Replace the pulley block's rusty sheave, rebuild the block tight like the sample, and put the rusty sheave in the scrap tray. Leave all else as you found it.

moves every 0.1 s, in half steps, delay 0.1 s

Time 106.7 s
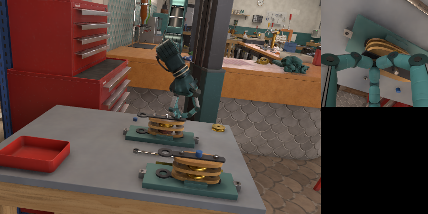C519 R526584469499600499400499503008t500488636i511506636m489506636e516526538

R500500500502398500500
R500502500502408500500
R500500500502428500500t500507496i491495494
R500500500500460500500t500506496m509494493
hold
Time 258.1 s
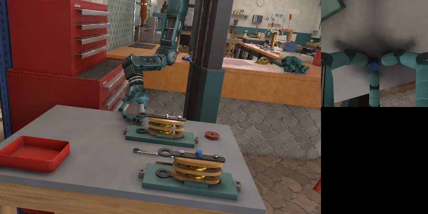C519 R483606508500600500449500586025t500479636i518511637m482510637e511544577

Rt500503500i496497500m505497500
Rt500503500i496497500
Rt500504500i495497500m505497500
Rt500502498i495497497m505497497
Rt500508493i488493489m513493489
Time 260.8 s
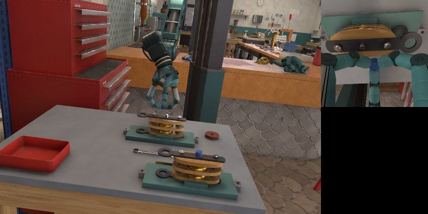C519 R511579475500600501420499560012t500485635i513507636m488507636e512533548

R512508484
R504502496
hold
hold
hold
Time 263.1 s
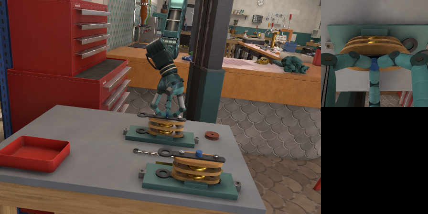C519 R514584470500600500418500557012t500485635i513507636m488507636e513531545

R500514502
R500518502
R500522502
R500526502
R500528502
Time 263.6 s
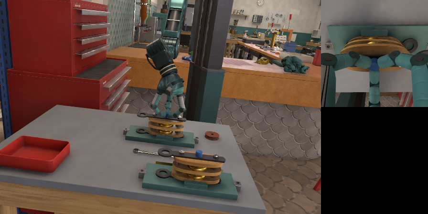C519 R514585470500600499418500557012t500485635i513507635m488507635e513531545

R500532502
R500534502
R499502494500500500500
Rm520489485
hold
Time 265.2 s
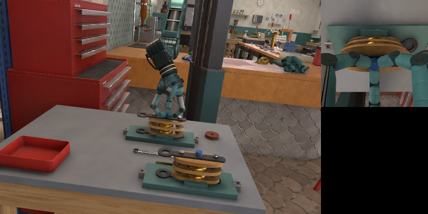C519 R514585470500600500418500557012t500485635i513507636m488507636e513532545

R499490494t500500499i499500500m501500500
R499490494500500500500t500499500i501500500m499500500
R500490496t500498500i502501500m499501500
R500492496t500498500i502501499m499501499
Rt500497500i503501500m499501499
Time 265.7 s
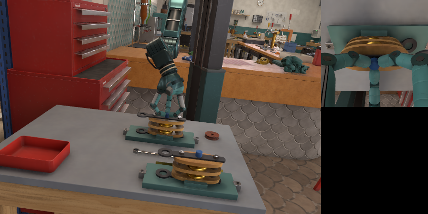C519 R514583470500600500418500557016t500484636i514508636m485509638e512531544

Rt500494500i506503500m495503498
R500500500t500495501m494504499
Rt500496501m495503500
Rm498501501
hold
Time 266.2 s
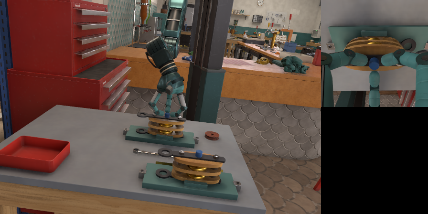C519 R514583469500600500418500557028t500478636i519511636m480512636e512531544

hold
R500488500
R500478500
R500474500
R500480502
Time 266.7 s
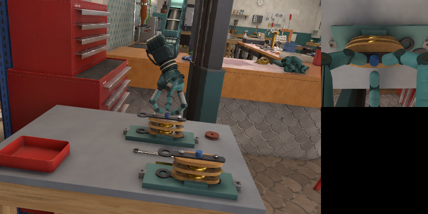C519 R514580470500600500418500557030t500477637i520511636m479512637e512531544

R500486500
hold
hold
hold
Rt500497502i502501503m498501502
Rt500485511i513508512m487507511
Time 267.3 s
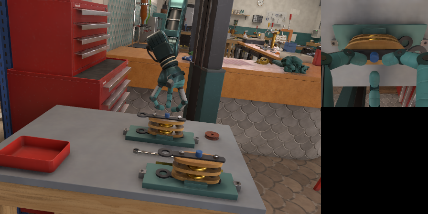C519 R514578470500600500418500557030t500477637i520511636m479512637e512530544

Rt500464517i533519518m468518517
Rt500453515i546527514m455526514
Rt500455505i541524505m459524505
Rt500471499
hold
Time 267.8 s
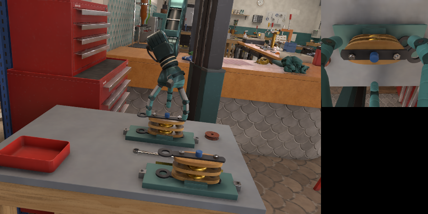C519 R514578469500600500418500557136t500425654i567539654m433539654e512530544

Rt500495499
hold
hold
R517492504500496500500t500510500i496497500m505497500
R535484510500494500500t500513500i491495500m510494500
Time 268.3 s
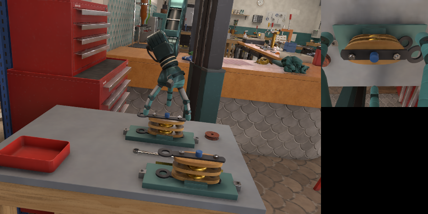C519 R514577470500600500418500557148t500416652i572542653m427542652e512530544

R560482517500490500500i490494500m510494500
R579484523500486500500t500508500i491495500m510494500
R594490525500484500500t500505500i491495500m510494500
R600500527502484500500t500505500i491495500m510494500
R598512527502484500500t500505500i491495500m510494500
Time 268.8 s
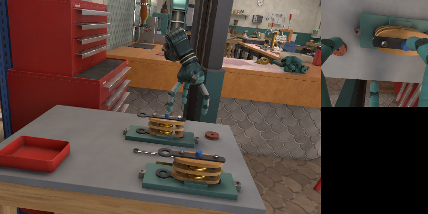C519 R534574475499600500412500547117t500432653i558534653m443533653e519533547

R594524525500484498500t500506500i491495500m510494500
R583546523500484498500t500507500i491495500m510494500
R573566520500482498500t500508500i491495500m510494500
R558576515500484500500t500508500i490494500m509495500
R544576513500486500500t500508500i491495500m504498500
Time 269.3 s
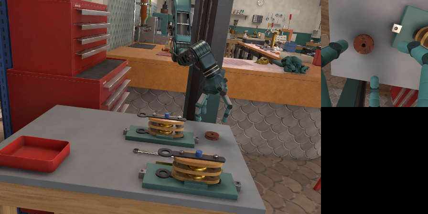C519 R556585481500600500406500533090t500442653i545526653m457525653e528535551

R527560507500488498500t500508500i496498500m504498500
R517542504500492498500t500508500i496498500
R506522501t500502499i496498499m504498499
Rt500511498i483490496m516491496
Rt500504500i499500500m501500500
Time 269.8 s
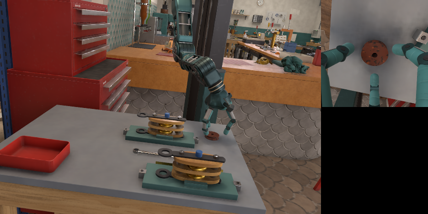C519 R561597483500600501403500526072t500452652i537521652m463521652e531535551

Rt500508500i493496499m507496499
R500502500t500499501i508505502m492505502
R500512500
R500524502t500498500
R500528502
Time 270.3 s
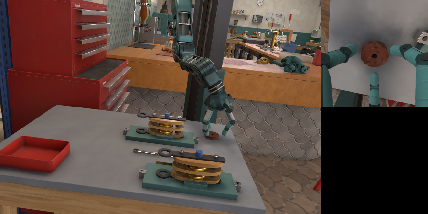C519 R561599483500600500404500526067t500457652i536521653m464521653e531535551

R500526502
R500514500
hold
hold
Rt500505500i495497500m505497500
hold
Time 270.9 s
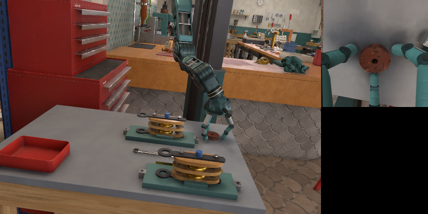C519 R561603483500600500404500526070t500457652i537521653m462522653e531535551

hold
Rt500505500i495497500m505497500
Rt500505500i495497500m505497500
Rt500505500i495497500
Rt500505500i495497500m505497500
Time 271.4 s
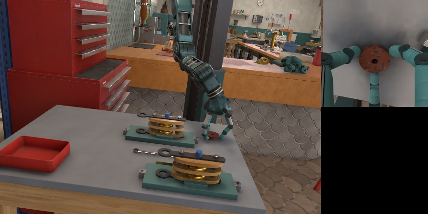C519 R561603483500600500404500526057t500464652i532519653m467519653e531535551

Rt500499500i495497500m505497500
Rt500499500i499500500m502499500
Rt500508497i489494496m510494496
Rt500518494i479488491m520488491
Rt500524491i471483486m528484486
hold
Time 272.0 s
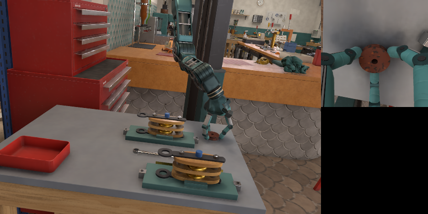C519 R561603483500600500404500526050t500467652i529517652m471517652e531535551

Rt500521492
hold
Ri473485487
hold
R500492502
R498476500
R489456495498504500500
R475444495498512500500
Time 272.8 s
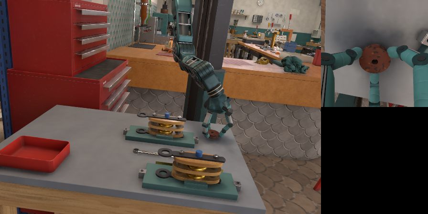C519 R561599483500600500404500527049t500468652i529517652m472516652e530536552

R461432492500520500500
R446420488500528500500
R432420486500532500500
R420432483500534500500
R409446480502536500500i472485487m527486487
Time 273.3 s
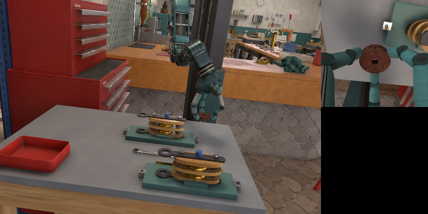C519 R545580479500600499414500550049t500468652i529517652m472516652e525536553

R401460479502536500500
R393474478500536502500i472485487m527486487
R391484478500534502500i472485487m527486487
R391492478500534500500i472485487m527486487
R391496478500534500500i472485487m527486487
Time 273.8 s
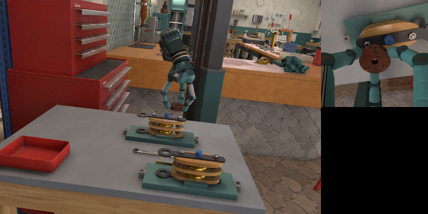C519 R520574474500600501432500573049t500468652i529517652m472516652e517535550

R393498478498536502500i472485487m527486487
R393498478498536502500i472485487m527486487
R393498478500534502500i472486487m527486487
R391498478500534500500i472486487m528486487
R391498478500536500500i472486487m528486487
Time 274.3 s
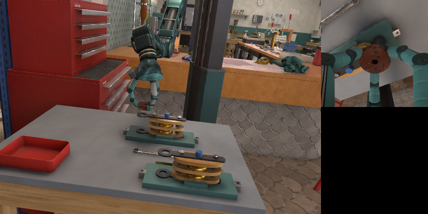C519 R491573468500600501459500591049t500468652i529517652m472516652e506531545

R391498478498536502500i472486487m528486487
R391498478498534502500i472486487m528486487
R391498478500534502500i472486487m528487487
R395496478500534502500i472486487m528487487
R403496479498532500500i472486487m528487487
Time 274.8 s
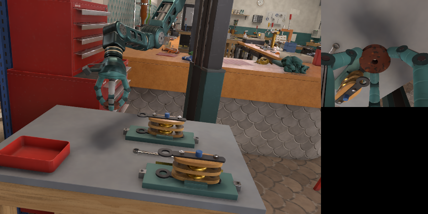C519 R462574462500600501490499600049t500468652i529517652m472516652e493520538

R418498483498526500500i471486487m528487487
R438498489498520502500i471486487m528487487
R465498492500512502500i471486487m528487487
Rt500521492i471486487m528487487
R500496498i471486487m528487487
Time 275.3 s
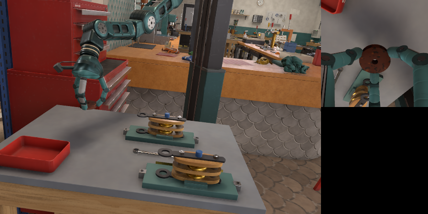C519 R445573458501600501509499600049t500468652i529517652m472516652e482506531

Ri471486487m528487487
Ri471486487m528487487
Ri471487487m528487487
R498498502498502500500i471487487m528487487 B501500501
R498498504i471487487m528487487 B501500503
R501500506i471487487m528487487 B502500505
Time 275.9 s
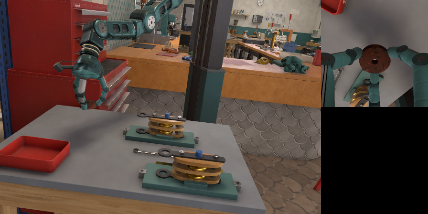C519 R445573458500600500510500600049t500468652i529517652m472516652e482506531

R501498506i471487487m528488487 B502500507
R499498506i471487487m528488487 B503500508
R495498509502502500500i471487487m528488487 B504500509
R493500513502504500500i471487487m528488487 B505500510
R492500517500504500500i471487487m528488487 B505500512
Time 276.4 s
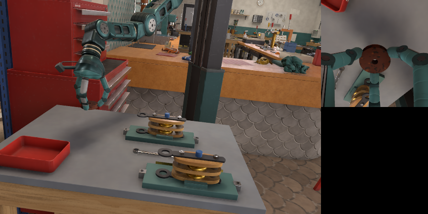C519 R447573457500600500508500600049t500468652i529517652m472516652e483508531

R490500519500504500500i471487487m528488487 B505500513
R490496519500504500500i471487487m528488487 B506500514
R488496521500506500500i471487487m528488487 B507500516
R487498524500506500500i471487487m528488487 B507500517
R485500524500506500500i471487487m528488487 B507500518
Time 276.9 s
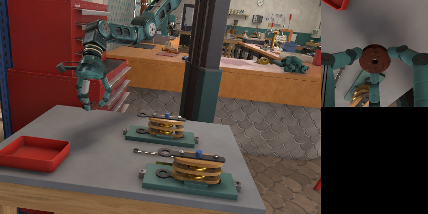C519 R449573457500600500507500600049t500468652i529517652m472516652e483513531

R483500526500506500500i471487487m529488487 B508500519
R481498530500508500500i471488487m529488487 B509500520
R479498531500508500500i471488487m529488487 B509500521
R478500533500508500500i471488487m529489487 B509500522
R478498533500508500500i471488487m529489487 B509500523
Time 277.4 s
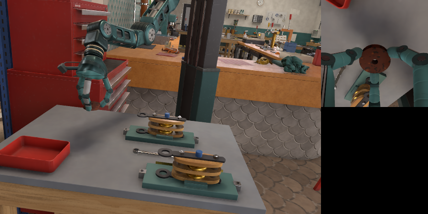C519 R450573456500600500507500600049t500468652i529517652m472516652e483518531

R478498535502508500500i471488487m529489487 B510500523
R476498535500508500500i471488487m529489487 B510500523
R476500537500510500500i470488487m529489487 B510500524
R474498539500510500500i470488487m529489487 B510500525
R474498539502510500500i470488487m529489487 B511500526
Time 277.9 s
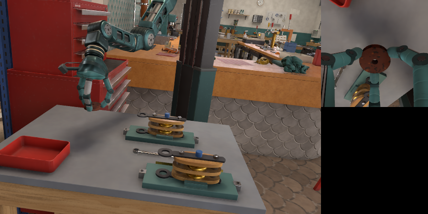C519 R450573456500600500506500600049t500468652i529517652m472516652e483523531

R472498539500510500500i470488487m529489487 B511500525
R472500537500510500500i470488487m529489487 B511500525
R470500540500510500500i470488487m529489487 B511500525
R470498540500510500500i470488487m529489487 B511500526
R470498540502510500500i470488487m529489487 B510500526
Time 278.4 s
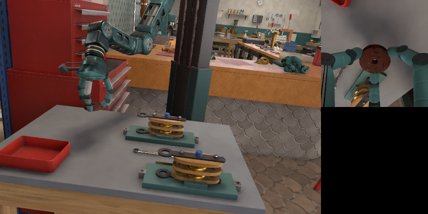C519 R450573456500600500506500600049t500468652i529517652m472516652e482528531

R472498539502510502500i470488487m529489487 B510500525
R472498539500510502500i470488487m529489487 B510500524
R470500540500510500500i470488487m529489487 B510500524
R470498538500510500500i470488487m529489487 B510500524
R472498537500510500500i470488487m529489487 B510500523
